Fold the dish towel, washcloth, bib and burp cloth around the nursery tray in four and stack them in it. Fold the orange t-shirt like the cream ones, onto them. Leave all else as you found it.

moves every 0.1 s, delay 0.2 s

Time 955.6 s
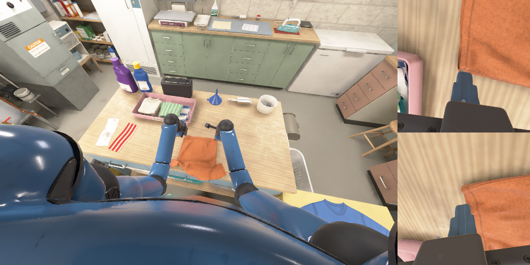C558 R529696360494595531480529406000e549648264 L476695365520595524478528406000e453653273

R498500501
hold
hold
L500499500
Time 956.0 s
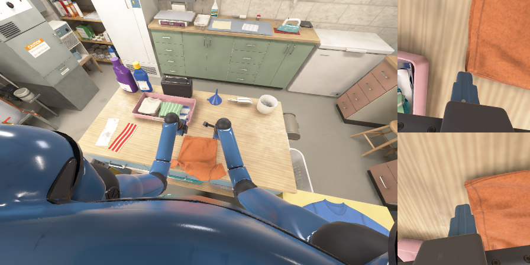C558 R528696361495595531480529406000e548648265 L477696367521594525479529407000e453652274

hold
hold
L500500501
hold
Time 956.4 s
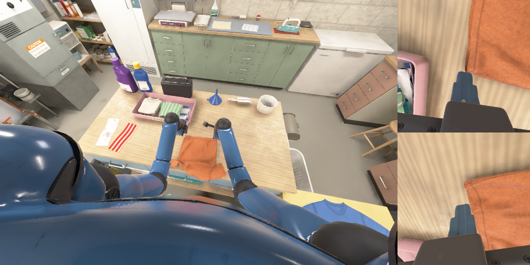C558 R528696361494595531480529406000e548648265 L477696367521594525479529407000e453652274

hold
hold
R499507498 L500506498
R497514497 L500514496
R496518496 L500518496
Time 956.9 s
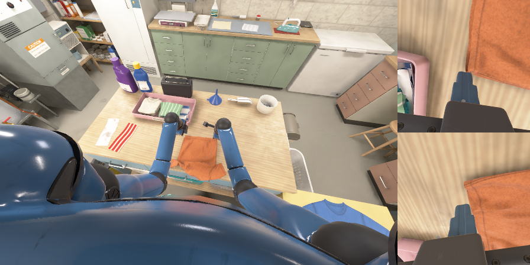C558 R528696361494595531480529406000e548648265 L477696368521594525479530407000e453652274

R496519496500500499500 L500519496
R496519496 L500519495
R496518497500500499500 L500518496
R498515498 L500515498
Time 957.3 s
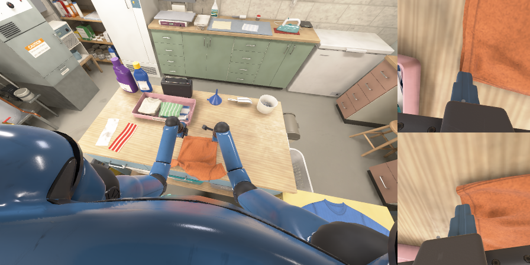C558 R526705360495595531481529406000e547648264 L477705366521595525479529407000e453653272

R499512499 L500513499
R500510499 L500510500
R500508500 L500507500
R500505500 L500504500
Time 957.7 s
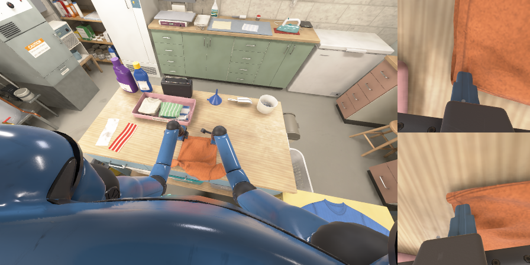C558 R525712359496595530481529406000e547648264 L477712365521594525479529407000e453653271

R501503500 L500503500
R503501501 L502502502
R505500503 L505500504
R507500505500501500500 L507500506
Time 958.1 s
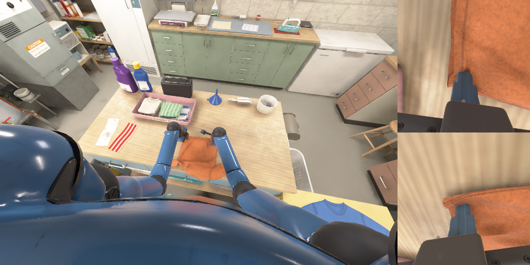C558 R526713359496595531481529406000e547648264 L477713366521594525479530407000e453653272

R508500506 L508500507
R509500507 L509500507
R509500507 L509500508
R510500507 L510500509
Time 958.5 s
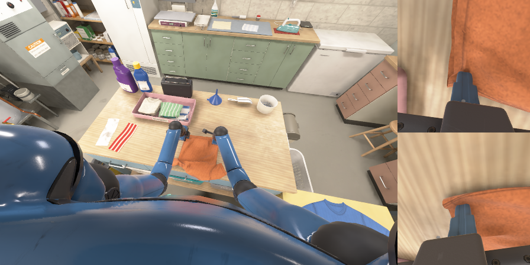C558 R529713361496595531480529407000e548647266 L480713368521595525479529407000e454652275

R511500508 L510500509
R511500508 L511500509
R512500508 L511500510
R512500509 L511500511
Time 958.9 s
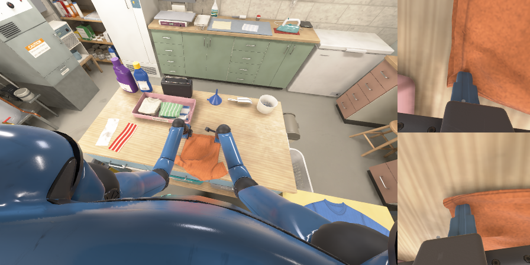C558 R533713365496595530480529406000e549646269 L484713372521594525479530407000e456651280

R511500509 L511500510
R511500509501500500500 L511500510501500500500
R511500508 L511500510
R512500508501500499500 L510499510501500500500
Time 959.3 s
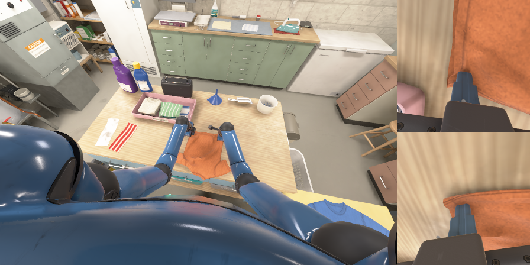C558 R538713369496595531480529407000e550644273 L489713376521594525479530407000e458649285

R511500509 L510500510
R510500508501500500500 L510500510501500499500
R510500507501500500500 L509500509
R509500507 L508499508501500500500
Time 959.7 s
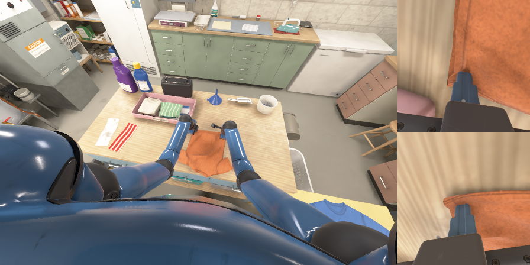C558 R543713372497595532480531407000e552643276 L494713381521594527479531407000e460647290

R508500507501500500500 L508500508
R507500505 L507500507
R506500504 L505500506
R503500503 L503500503
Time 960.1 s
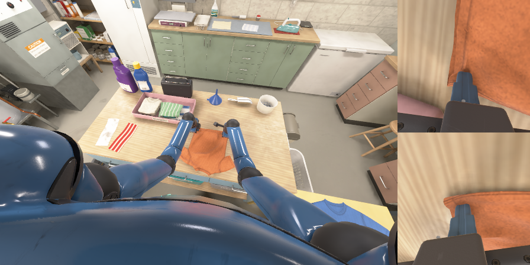C558 R547713376497594533480532407000e553642278 L498713385521594528479532407000e462644293

hold
hold
R500500500
hold
hold
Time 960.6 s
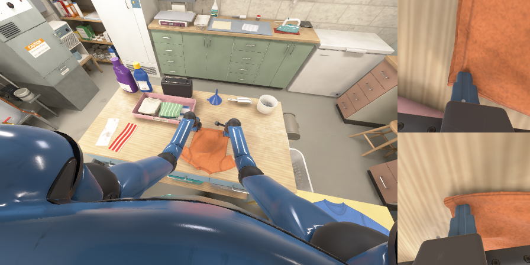C558 R548713376497594533480532407000e553641279 L499713386521594528479532407000e463644294

hold
hold
L500501499
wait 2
R500497500 L500497500
R500494500 L500493500
R500492500 L499491500
R500491500 L499490499
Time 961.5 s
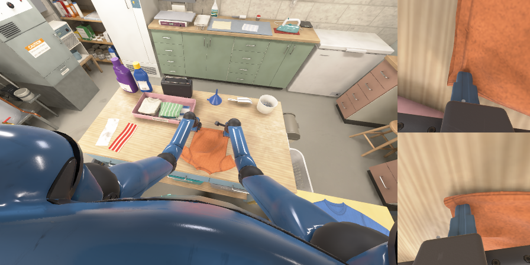C558 R548713376497594533480532407000e553641278 L499712386521594528479532407000e463644294

R500491500 L499489499
R500491499 L498489499501499500510
R500490500501499499500 L497490498500496499506
R500490500501497498510 L497490497498493499508
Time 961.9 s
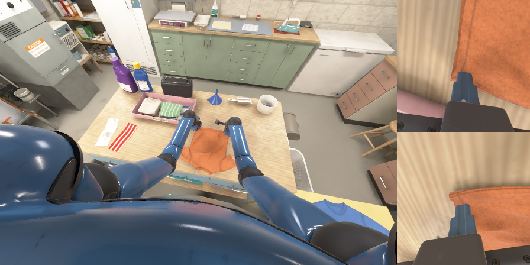C558 R548709376497594533480532407000e554642278 L498708385521594528480532408000e462645292

R499490500500493497507 L494489495497489499500
R498490501500489496508 L492489493497487499500
R497490501501487494500 L489489490497485498508
R496490501501486494510 L487490487497484498508
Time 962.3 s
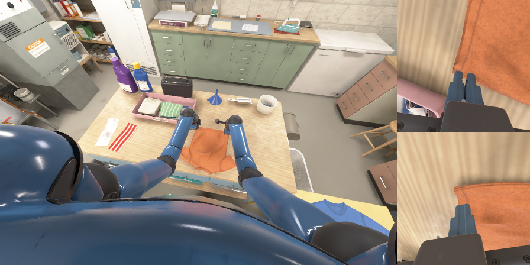C558 R548704376497594534491533406000e553642277 L495703383518594528495529404006e461646290

R495490501501486494500 L484490485497483498500
R494489502501486494513 L483490483496483498504
R492490503501485493500 L484490482496483498500
R491491503501485493516 L484491482496483499504
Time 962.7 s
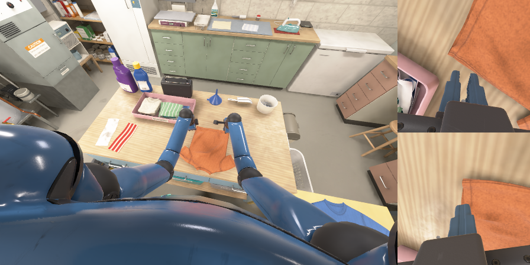C558 R546700377499594535512535407000e552642277 L490699378515595528518525405018e459649284

R491492503500486494500 L485493481496483499500
R491492503501486494503 L486493481496483498504
R490492503501485494500 L488494482496484498500
R489493503501485493503 L489495482497485499500
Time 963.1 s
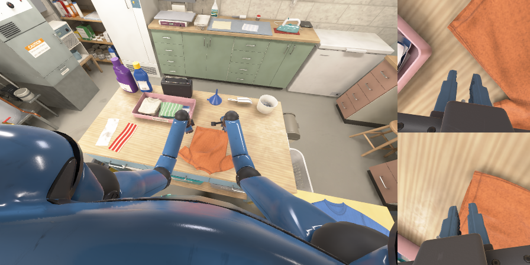C558 R542696379500593536536533413019e550641278 L483695369510596526543519412026e456652277

R489494503501485493500 L491495483497486499500
R487495503501484493503 L491495483497487498504
R486495503501484493500 L491496483497487499500
R485495503501484493500 L492496483497487499500
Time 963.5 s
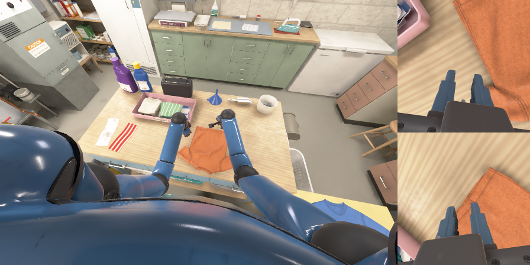C558 R536693380502593538562529427025e548641279 L478692360507597523565513425030e455653271

R482495504501484494500 L493496483497488499500
R481495504501484494505 L493497483497488499503
R480496504501485493500 L493497483497488498500
R479497505501485493503 L493497483497488498500
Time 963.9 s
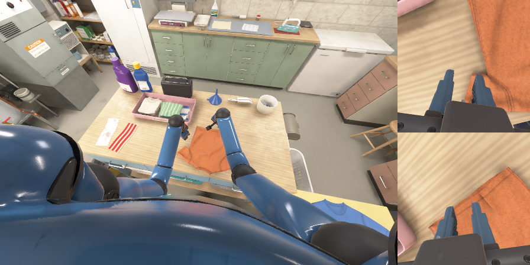C558 R530691382501592539579523443030e545639280 L475691354505598520577509437033e453654266

R478497505501485494500 L494497484498489499500
R477496505501486494500 L495498485498489499503
R477497504501487494500 L495498486497489499500
R478497504501487495504 L495498485497490499500
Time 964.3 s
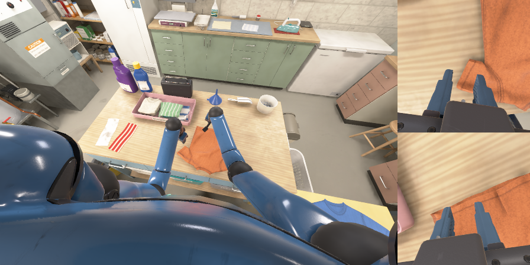C558 R521690384501591541592515463033e540637283 L472689346504598517587505451036e452655261

R479498504500488495500 L496498486498491499500
R480499504500489495500 L496499487498491499503
R480498504501489496500 L496499488498491499500
R481499503501490496503 L497499489498492499500
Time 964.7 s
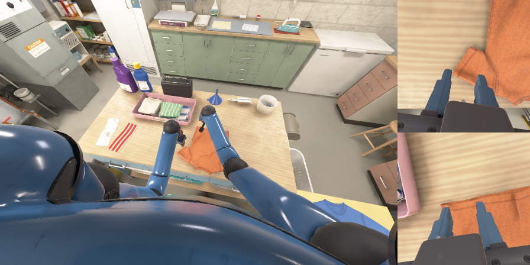C558 R511689386501591542598507482037e536633286 L470689340503599514594502465039e451655257

R482499503501491496500 L498500490498493499500
R485499503501493497500 L498500491499494500500
R492499502500496498500
hold
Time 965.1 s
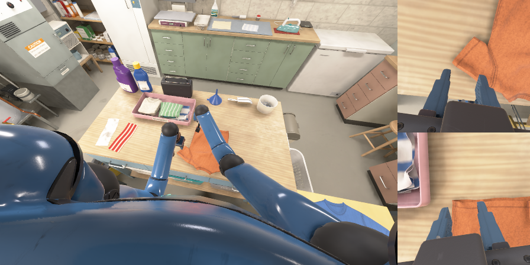C558 R502689387501590544600500498040e532630288 L468688335502599512598500478039e450655254

hold
hold
hold
hold
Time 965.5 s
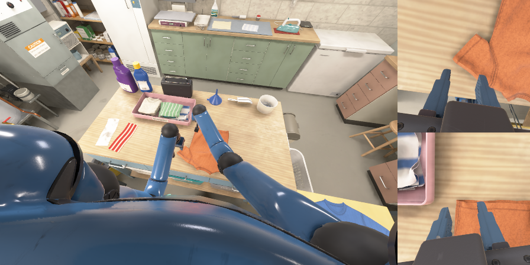C558 R501689388501590543600500499040e531630288 L468688335502599512598500478039e450655254

hold
hold
R500502499 L500502499
R500508499e501510499 L500509499e500509500
R500517500e501519499 L500517500e500518501
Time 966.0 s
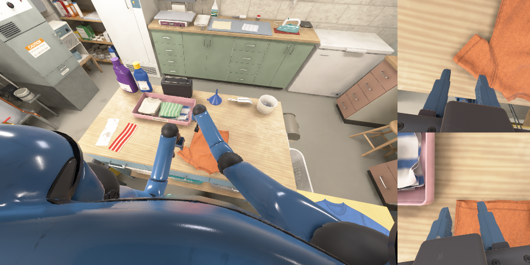C558 R501689387501590543600500499040e531629288 L468689335502599512598500478039e450655253

R500522500e500522500 L500521500e500522501
R500521501e500521500 L500521501e500521500
R500518500e501521500 L500519500e500520501
R500511500e501514499 L500511499e500514501
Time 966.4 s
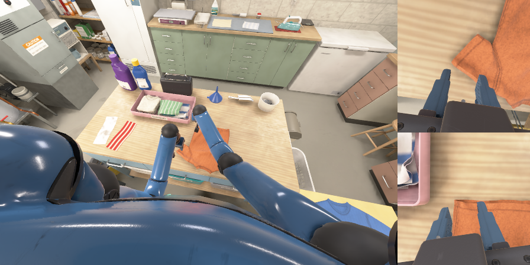C558 R501689387501590543600500499040e531630288 L468689335502599512598500478039e450655253

hold
hold
hold
hold
